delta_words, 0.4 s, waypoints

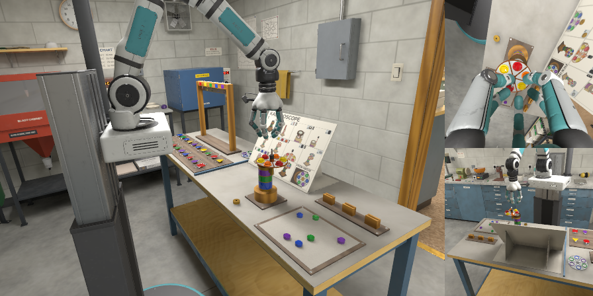R 149 267 929, 0 100 0, 99 0 -11, 34, tips 0 -26 146, 24 -8 147, 14 20 146, -15 20 146, -23 -8 147. Base. Camera 535, -2 32 95, 100 6 0

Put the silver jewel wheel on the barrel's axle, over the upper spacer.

R left 42 down 28 away 136 ccw 10 open 2t500499500i501499500m501501500r499501500l499500500 B500500500
